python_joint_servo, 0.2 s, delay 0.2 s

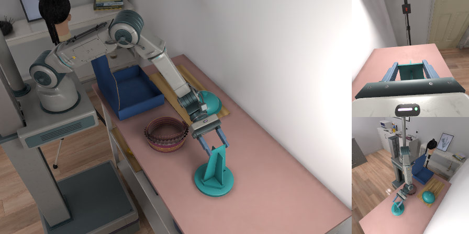R joints 38 53 3 97 -113 52 -30, 499 -517 202, 4 -91 -41, -100 -4 -1, 65. Torso joints 611. Base. Camera 13 -1092 1097, 34 62 -70, 88 -48 0
arm.servo_j([0.669, 0.928, 0.053, 1.698, -1.978, 0.911, -0.530])
arm.gripper.move(0.065)
torso.move(0.611)
base.move(0.000, 0.000, 0.000)

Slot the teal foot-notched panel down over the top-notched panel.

arm.servo_j([0.664, 0.989, 0.044, 1.673, -2.003, 0.917, -0.487])
arm.gripper.move(0.055)
